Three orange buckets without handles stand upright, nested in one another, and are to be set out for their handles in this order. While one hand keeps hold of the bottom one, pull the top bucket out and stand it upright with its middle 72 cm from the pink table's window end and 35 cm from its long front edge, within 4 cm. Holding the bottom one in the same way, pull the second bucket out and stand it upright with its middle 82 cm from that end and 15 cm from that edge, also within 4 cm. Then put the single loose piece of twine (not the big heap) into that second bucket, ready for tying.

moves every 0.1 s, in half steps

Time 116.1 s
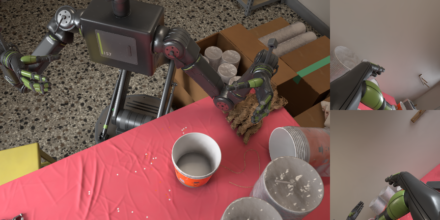C555 R415679412600497497497480402096t515488623i521606624m504606625r487607622l472604602e356757466 L558689391415494448447506585096t515512623i521394624m504394625r487393622l472396602e565767451

R498498501 L498498501
R498494501 L498494501
R497484500e500484500 L498482501e500484500
R496468501e501468502 L497464500e500468500
R497454503e500456500 L496452501e502454499
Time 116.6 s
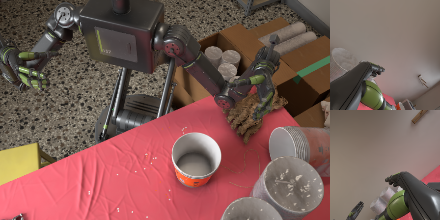C555 R415674412600498497497480402096t515488623i521606624m504606625r487607622l472604602e356753465 L558684390415494448447506585096t515512623i521394624m504394625r487393622l472396602e566763450

R498450501e499452496 L497448503e504452499
R498450501e499452496 L498450501e504454499
R498454501e499456498 L498454501e502456499
R498458501e500460503 L498458501e498460501
R497460503e501460502 L498458501e498460501
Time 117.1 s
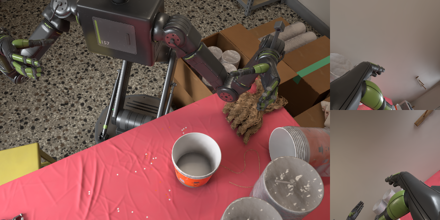C555 R415661412600498497497480402096t515488623i521606624m504606625r487607622l472604602e355740465 L558671390415494448447506585096t515512623i521394624m504394625r487393622l472396602e567750450

R497458503e500460500 L497456503e500458500
R498460501e500460500 L497458503e499460498
R498470501e502468506 L498468501e491468502
R497486503e504486507 Le493484504
hold
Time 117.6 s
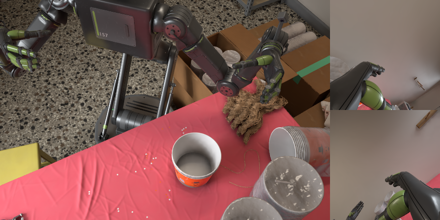C555 R415654412600498497497480402096t515488623i521606624m504606625r487607622l472604602e356732466 L558664390415494448447506585096t515512623i521394624m504394625r487393622l472396602e565741451

hold
hold
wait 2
L497496503t500503499i500496498m500499499
Lt499510495i500489494m500492496r500496498l500498499
Lt499517490i500483489m500488492r500492495l499493495
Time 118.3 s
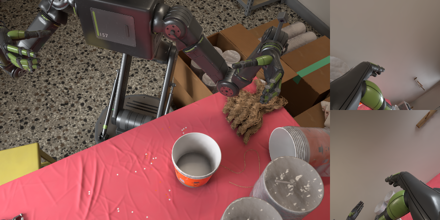C555 R415654412600498497497480402096t515488623i521606624m504606625r487607622l472604602e356732466 L558664390415494448447506585096t515516622i521393624m504392624r487392621l472395602e565742451

Lt501519487i500478485m500481487r500483489l499487490
Lt502515488i500485487m500487489r500481486l499485487
Lt500508492m500490492l498486486
Lt500504496i500497496m500494495r500493494
Lt497501498r500497497
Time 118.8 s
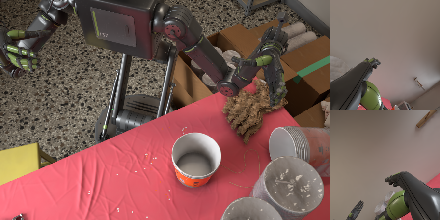C555 R415654412600498497497480402096t515488623i521606624m504606625r487607622l472604602e356732466 L558664390415494448447506585096t515536607i521371608m504372610r487371606l470378587e565742450

R501498502t500504501i500496501m500495500r500495500l500497502 L497498500t500500499l499497496
R520506502496500508500t500512501i500488501m500488500r500488500l500491505 L491512492502494499500l499497496
R545516502493500516500t500511501i500486501m500488500r500488500 L482532481505486496500t501500500
R568526501488500523500t500513500i500488500m500488500r500488500l501491504 L473552470506480495500
R585532500486500530500t500512500i500489500m500488500r500488500l501491503 L470562463506474492500
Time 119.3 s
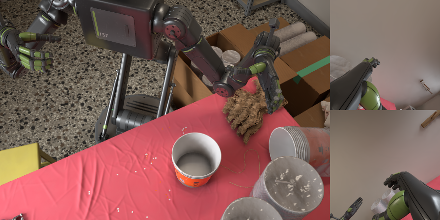C555 R425658412600508497499475403077t515501624i521591626m504593625r488593622l472595607e357731463 L555671386420497440440505580096t515536606i521370607m504370608r487370604l470377586e561747453

R594536498485500533500t500512500i500489500m500488500r500488500l501490502 L467570460506472492500
R593536496485500533500t500513500i500489500m500488500r500488500l500486501 L467570463508474494500
R590540496484498531500t500511500i500489500m500488500r500488500l500488500e532484461 L472572463508474494500
R590542496484498531500t500510500i500488500m500488500r500488500l500489500e540488460 L480574462508474494500
R589546495483496532500t500509500i500489500m500489500r500489500l500490500e541488461 L485578466506478495500
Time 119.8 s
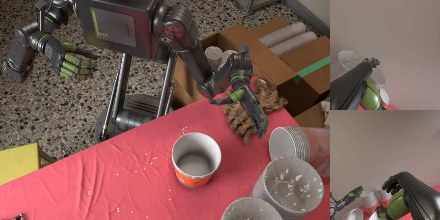C555 R450670410593538495510463408040t515519624i521573626m504574625r488574622l473576609e365726453 L549692374438507422422505562096t515536606i521370607m504370608r487369604l470377586e546758460

R586550492481494531500t500509500i500494500m500495500r500495500l500495500 L486584473505480496500
R584554488483492530500t500503500i500497500m500496500r500497500l500496500 L488588489503484497500
R581556488483492530500m500499500e530482470 L488588507502486499500e447524580
R578558488480490529500t500504499i500496499m500497499e510460471 L490584526e472510608
R574562486482488528500t500502500i500499500m500499500r500499500e507454474 L491578543500496503500e473500612
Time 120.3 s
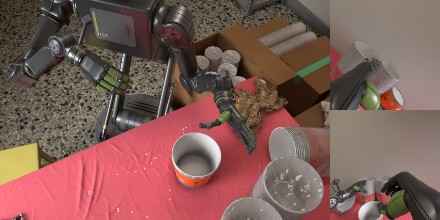C555 R473687406578562493530453417026t515526624i521566626m504567625r488567622l473569609e373721444 L546716372449510414414505551096t515536606i521370607m504370608r487369604l470377586e530766478

R570566481482486528500t500505499i500497499m500498499e522470474 L492574556498500504500
R566570480482486528500t500500501i500502500m500500501e539486475 L489568563498502504500
R564570481483486527500t500499500 L486562565498504504500
R562570481485484525500m500501500 L484560562498504504500
R559572480484484528500 L488570551500504503500
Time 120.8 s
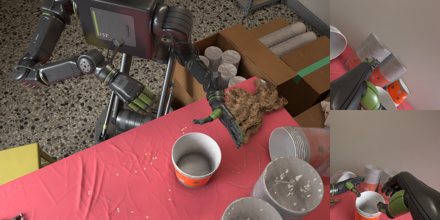C555 R491707400560579492553452430024t515527624i521566625m504566626r488567622l473569609e382715438 L543735388448507415415503552096t515536606i521370607m504370608r487369604l470377586e525759510

R556574480484484528500 L492578538
R554574481487482529500e548472479 L493584526501502502500
R554576481489480527500e544444475 L491586518503500500500
R552576481489480527500e548426474 L489586509504498499500
R546576480489482527500e556434480 L487584503504496499500
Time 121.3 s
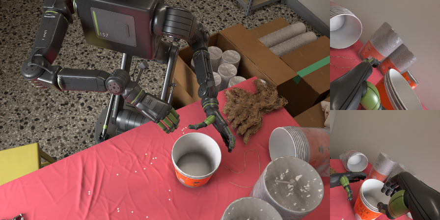C555 R506729395538592490576463447025t515527624i521567625m504567625r488567622l473569609e396703431 L541758395447508415415501553096t515536606i521370607m504370608r487369604l470377586e537747522

R537562482489484522500e562464488 L487572500
R530548486491488518500 L487556500504498499500
R518526493495494509500 L493530501
L496508501
L497498500
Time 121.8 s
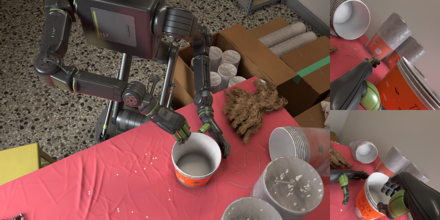C555 R513740391526596487585471457025t515527624i521567625m504567625r488567622l473569609e407699430 L540771395449511415414500551096t515536606i521370607m504370608r487369604l470377586e540747520

hold
hold
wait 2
L498496501
hold
hold
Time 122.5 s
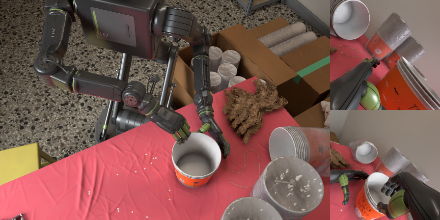C555 R513740391526596487585471457025t515527624i521567625m504567625r488567622l473569609e406699430 L540771395449511415414500551096t515536606i521370607m504370608r487369604l470377586e539747520

R495514497504500507500 L490496488t500497503i500505504m500504504r500504504l501503503
R492530491507500515500 L483496476t500496505i500505505r500505504
R495530491506500511500 L482496471m500505504r500505504
R498524494504500505500 L483496473t500497503i500503503m500503503r500503503l500499499
R497520500 L481496474t500499499i500501500m500501500
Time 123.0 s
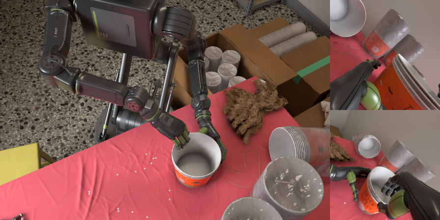C555 R512746390519598491587479456025t515527624i521567625m504567625r488567622l473569609e410699430 L537770390449511415414500551096t515532611i521375611m504375612r487374609l471382592e532753516

R498516501 L481496477t500494503i500504502m500502501
R498510501 L487496485t500499501i500501500m500501500
Lt500496503i500503502m500502501
Lt500497502r500505504l501504503
Lt500496502i500503502m500502501r500500499l500499499
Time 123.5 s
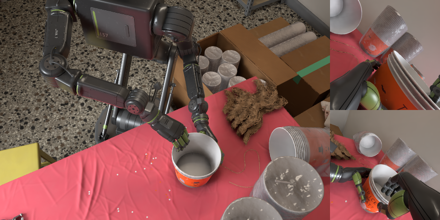C555 R512749390519598491587479456025t515527624i521567625m504567625r488567622l473569609e410701430 L534770386449511415414500551096t515528614i521379613m504377614r487376611l471382591e527756513

Lt500498501i500502501r500505503l500503503
Lt500500501i500501501l500501501
Lr500504503
Lm500500501r500502502
L497498503t500504497i500497498m500498499r500495496l499496496
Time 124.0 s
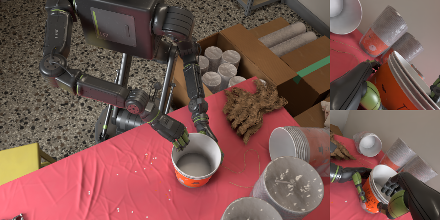C555 R512749390519598491587479456025t515527624i521567625m504567625r488567622l473569609e410701430 L534770386449511415414500551096t515526615i521380614m504378614r488381614l472385594e527756513

Li500496498m500498499
Lr500495496l499496496
Li500499499m500499500
Li500501500
Rt500505500i500496500m500496500r500495500l500495500 Ll500498498
hold
